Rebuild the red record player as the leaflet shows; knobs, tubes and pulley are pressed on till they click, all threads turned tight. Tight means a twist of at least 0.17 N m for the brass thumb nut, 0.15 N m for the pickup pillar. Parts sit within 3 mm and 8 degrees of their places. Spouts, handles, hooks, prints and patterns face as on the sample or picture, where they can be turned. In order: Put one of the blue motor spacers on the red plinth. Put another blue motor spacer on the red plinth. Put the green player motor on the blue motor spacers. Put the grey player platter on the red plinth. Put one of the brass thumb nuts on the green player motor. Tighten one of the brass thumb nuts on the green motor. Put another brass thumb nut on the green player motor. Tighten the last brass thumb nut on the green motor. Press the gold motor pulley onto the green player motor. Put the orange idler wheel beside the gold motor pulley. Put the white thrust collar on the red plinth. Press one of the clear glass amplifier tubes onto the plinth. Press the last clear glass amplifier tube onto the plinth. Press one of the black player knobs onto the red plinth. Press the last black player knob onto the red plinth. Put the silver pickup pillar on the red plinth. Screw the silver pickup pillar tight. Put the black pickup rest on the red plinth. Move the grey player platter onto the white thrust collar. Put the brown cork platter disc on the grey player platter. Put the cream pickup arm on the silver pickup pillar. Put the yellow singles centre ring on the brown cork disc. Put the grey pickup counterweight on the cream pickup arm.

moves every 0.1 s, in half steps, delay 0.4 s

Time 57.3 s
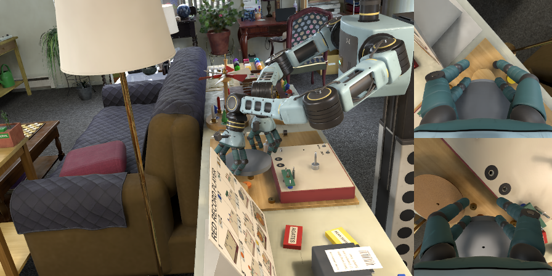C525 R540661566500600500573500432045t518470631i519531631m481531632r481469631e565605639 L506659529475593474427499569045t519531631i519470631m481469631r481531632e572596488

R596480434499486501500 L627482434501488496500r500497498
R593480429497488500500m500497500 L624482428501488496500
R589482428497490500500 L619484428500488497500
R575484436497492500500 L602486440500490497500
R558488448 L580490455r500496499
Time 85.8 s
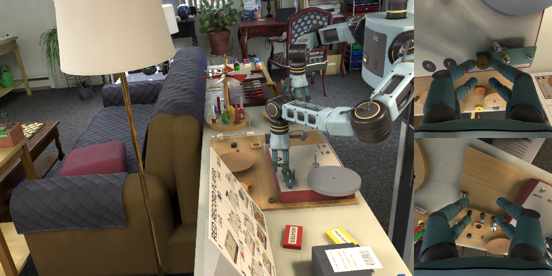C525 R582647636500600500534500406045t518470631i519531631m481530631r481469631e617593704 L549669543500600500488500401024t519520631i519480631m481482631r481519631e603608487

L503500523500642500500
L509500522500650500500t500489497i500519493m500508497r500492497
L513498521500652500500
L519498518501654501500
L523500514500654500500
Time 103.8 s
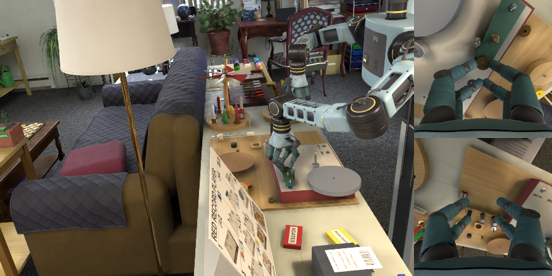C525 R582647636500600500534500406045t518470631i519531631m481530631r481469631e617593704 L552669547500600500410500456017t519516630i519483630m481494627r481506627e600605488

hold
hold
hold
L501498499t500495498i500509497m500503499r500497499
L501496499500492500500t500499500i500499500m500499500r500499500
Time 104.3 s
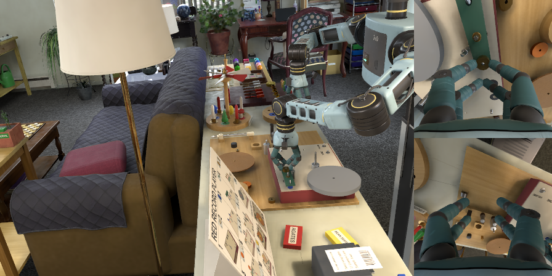C525 R582647636500600500534500406045t518470631i519531631m481530631r481469631e617593704 L555670547500600500403500523017t519516630i519483630m481494627r481506627e600602486

L494496500500454500500t500502500i500498500m500498500r500502500
L486496497501406501500t500504500i500496500m500496500r500504500
L482496496501370501500
L480498492501354501500m500498500
L481498490500350500500t500499500m500496501r500504501
L484500485500348500500t500500501i500501500m500493502r500507502
L485500480500346500500i500500501m500491503r500509503
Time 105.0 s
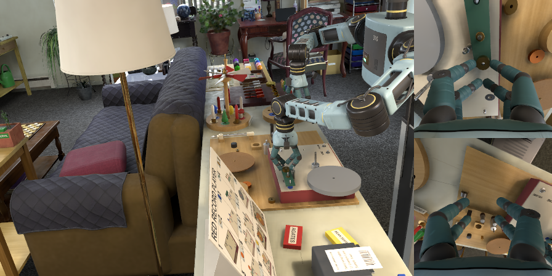C525 R582647636500600500534500406045t518470631i519531631m481530631r481469631e617593704 L554669547500600500400500503022t519519630i519480631m481492627r481508627e600603487

L491500478500346500500t500496500i500504500m500497503r500503503
L497500475500346500500t500495500i500504500
L502500474500354500500i500505500e511510491
L504500482500394500500t500498499i500504499m500502499r500498499
L503504491500450500500t500494497i500511496m500509496r500491496
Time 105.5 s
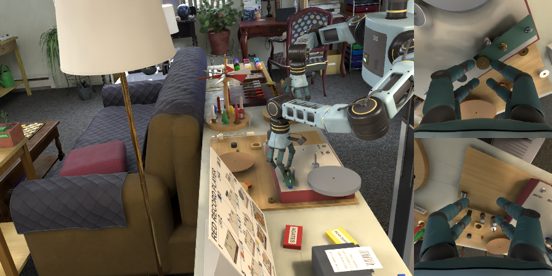C525 R582647636500600500534500406045t518470631i519531631m481530631r481469631e617593704 L550669545500600500438500421025t519520631i519479630m481486628r481514628e601606488

L500504506500526500500t500489495i500518492m500515493r500485493
L500502514500588500500i500519493m500514494r500486494
L502500521500630500500t500488496i500519493m500510496r500490496
L506500523500646500500
L512500522501652501500
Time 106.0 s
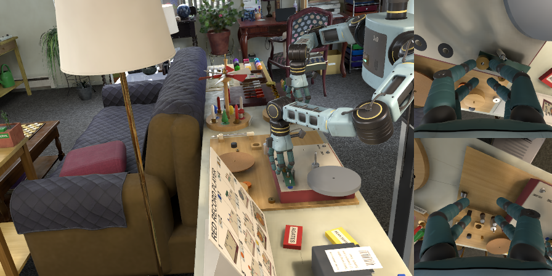C525 R582647636500600500534500406045t518470631i519531631m481530631r481469631e617593704 L549669541500600500531500405019t519517631i519482631m481486630r481514630e603608486

L516500521501652501500
L520500517501654501500
L523500511500654500500
L526500508500654500500
L526500502500644500500t500489496i500517493m500506497r500494497
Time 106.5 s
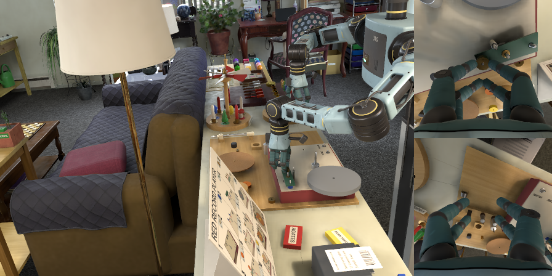C525 R582647636500600500534500406045t518470631i519531631m481530631r481469631e617593704 L550669545500600500454500411017t519516630i519483630m481494627r481506627e601606488

L520500500500604500500
L511500497500558500500
hold
hold
hold
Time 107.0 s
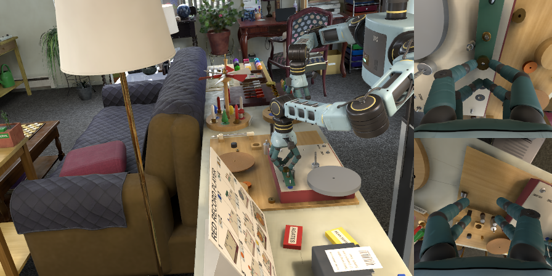C525 R582647636500600500534500406045t518470631i519531631m481530631r481469631e617593704 L554669547500600500400500497017t519516630i519483630m481494627r481506627e600603487

L501500499
Lt500495498i500509497m500503499r500497499
L501496499t500501500i500501500m500499500r500499500
L499496499501476501500t500502500i500498500m500498500r500502500
L490496499501430501500t500504500i500496500m500496500r500504500
L483498498500386500500e497506509
L480498495500360500500
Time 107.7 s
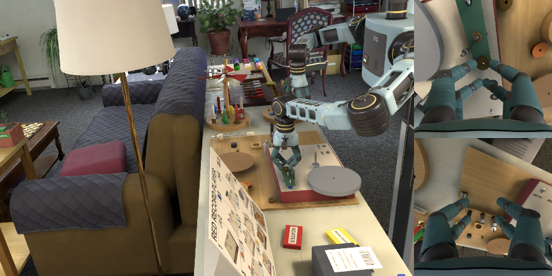C525 R582647636500600500534500406045t518470631i519531631m481530631r481469631e617593704 L555669547500600500403500523018t519517630i519483630m481494627r481506627e600603486

L480498492500350500500t500500501m500494501r500506501
L481500488500348500500m500492503r500508503
L486500483500346500500t500500501m500491503r500509503
L490500479500348500500t500501500r500507503
L495500476499346501500t500495500i500504501m500501502r500499502
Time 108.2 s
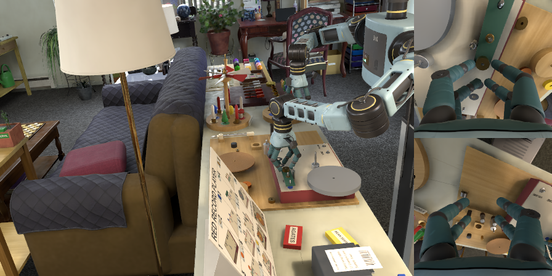C525 R582647636500600500534500406045t518470631i519531631m481530631r481469631e617593704 L553669547500600500404500473026t519521630i519479631m481490627r481510627e600603487

L499500475500348500500m500502501
L504500479500372500500m500503501
L503502486500418500500t500497499i500504499m500502499r500497499
L501504499500488500500t500493497i500512495m500509496r500491496
L499504510500560500500t500490496i500517493m500514494r500486494
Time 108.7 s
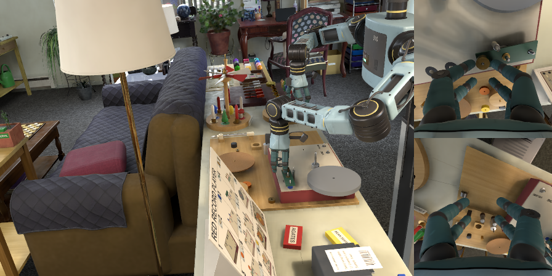C525 R582647636500600500534500406045t518470631i519531631m481530631r481469631e617593704 L549669544500600500477500403025t519520631i519479631m481481630r481519631e601607487

L500502520500612500500i500515494m500511496r500489495
L503502523500640500500t500490496i500516494m500508497r500492497
L509500522501650501500i500515494m500504498r500496498
L513500521501652501500t499491497e486480503
L519500518501654501500m500503499e487478499
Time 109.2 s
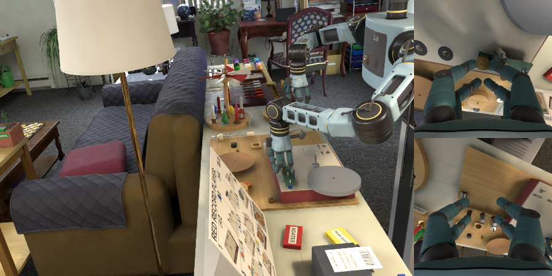C525 R582647636500600500534500406045t518470631i519531631m481530631r481469631e617593704 L549670541500600500522500402019t519517631i519482631m481490628r481509628e603608487

L522500515500654500500
L524500509500654500500
L526500505500652500500
L523500502501626501500
L516500501500582500500
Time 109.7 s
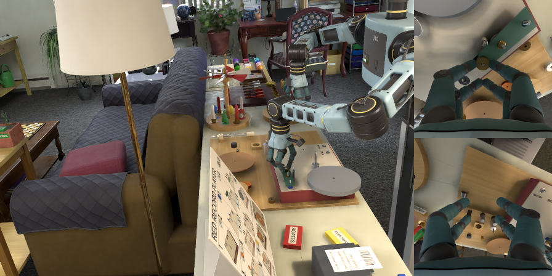C525 R582647636500600500534500406045t518470631i519531631m481530631r481469631e617593704 L551670546500600501421500438018t519516630i519483630m481493627r481506627e600605488

hold
hold
Li500513495r500497499
hold
Lt500493498i500510497m500502499r500498499
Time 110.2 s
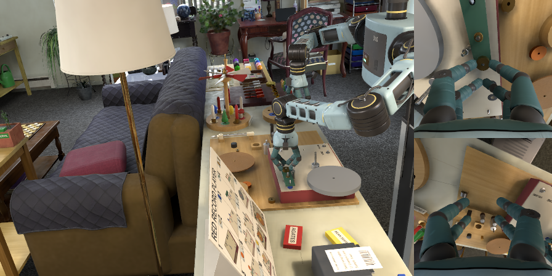C525 R582647636500600500534500406045t518470631i519531631m481530631r481469631e617593704 L555670547500600500402500517017t519516630i519483630m481493627r481506627e600602486

L501498499t500498499i500503499m500501499r500499499
Lt500501500i500499500m500499500r500501500
L501496499t500503500i500497500m500497500r500503500
L501496499501494501500t500504500i500496500m500496500r500504500
L497496500501464501500
L492498500500426500500t500501500i500499500m500494501r500507501
L484498499500398500500t500501500m500492502r500509502
L482498496500384500500m500492503r500509503
L483498495500382500500m500493503r500507503
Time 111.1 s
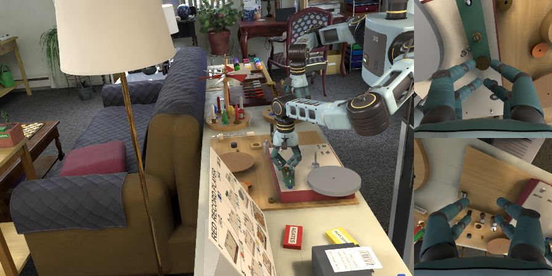C525 R582647636500600500534500406045t518470631i519531631m481530631r481469631e617593704 L555669547500600500403500522023t519519631i519480631m481491627r481509627e600602486

L486498492500386500500
L491498492500418500500m500497501
L497500494500454500500r500502500
Lr500501500
hold
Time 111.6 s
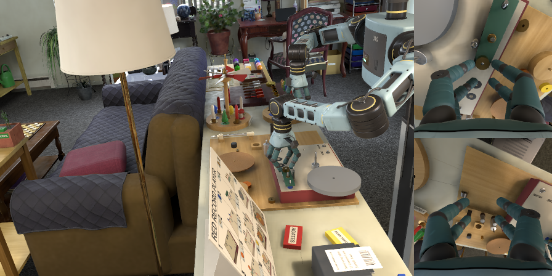C525 R582647636500600500534500406045t518470631i519531631m481530631r481469631e617593704 L552669547500600501409500460027t519521631i519479631m481481630r481519630e600604487

hold
hold
Lt500496500i500504500m500504500r500496500
hold
L501502499m500505500r500496500
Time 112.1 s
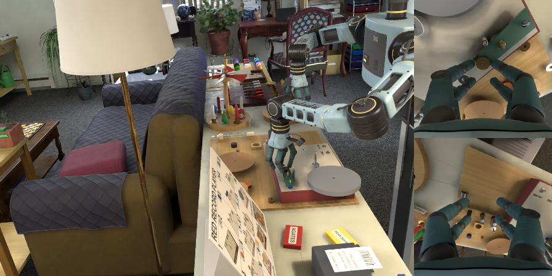C525 R582647636500600500534500406045t518470631i519531631m481530631r481469631e617593704 L551669546500600500429500430027t519522631i519479631m481479631r481521631e600605488

L503502500500504500500t500496500i500499500m500504500r500496500
L504502501500522500500t500501500m500504500r500496500
L507502504500542500500t500497499i500507498m500506498r500494498
L510500507501560501500t500486495i500523491m500520491r500480491
L511498505501568501500t500477489i500535481m500531481r500469481
L513498504500570500500t499476487i500537478m500530480r500470480
L513498504500566500500t499475487i500538477m500526482r500474482
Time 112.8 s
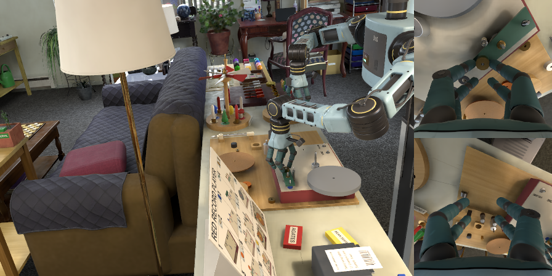C525 R582647636500600500534500406045t518470631i519531631m481530631r481469631e617593704 L551669546500600500427500432021t519518631i519480631m481485631r481516631e600605488

L510498501500548500500
hold
hold
hold
hold
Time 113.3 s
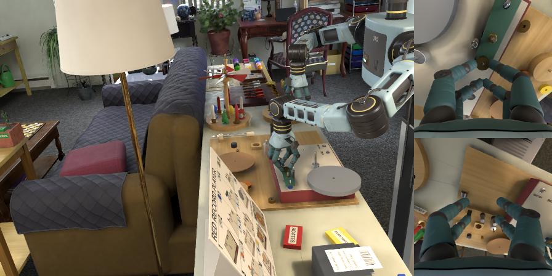C525 R582647636500600500534500406045t518470631i519531631m481530631r481469631e617593704 L552670547500600501405500470016t519515630i519483630m481495627r481505627e600604487

L506498500500520500500
L508498500499534501500
L508498500499534501500
hold
L504498499500510500500
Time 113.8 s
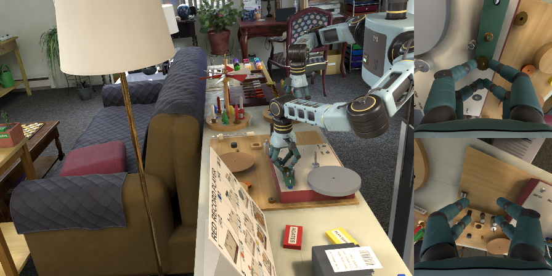C525 R582647636500600500534500406045t518470631i519531631m481530631r481469631e617593704 L553670547500600501402500481016t519515630i519483630m481495627r481505627e600604487

hold
hold
hold
Lt499487495i500521491m500514492r500486492
L503496500t500501500i500501500m500499500r500499500
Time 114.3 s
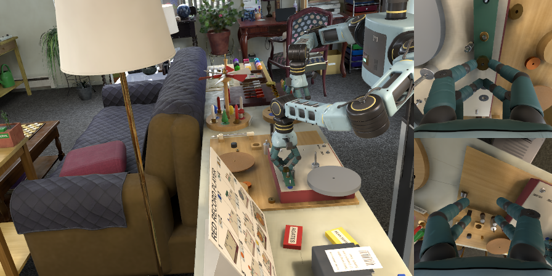C525 R582647636500600500534500406045t518470631i519531631m481530631r481469631e617593704 L554670547500600500400500497016t519515630i519484630m481495627r481505627e600603487

Lt500502500i500498500m500498500r500502500
L503490500t500504500i500496500m500496500r500504500
L501472499500498500500t500505500i500494500m500491501r500510501
L506450497500490500500t499506500i500494500m500488502r500512502e496478493
L514434491500466500500t499503501i500497500m500488503r500511503e502474483
L524428487500438500500r500508503e509474476
L531446480500414500500m500495502r500505502
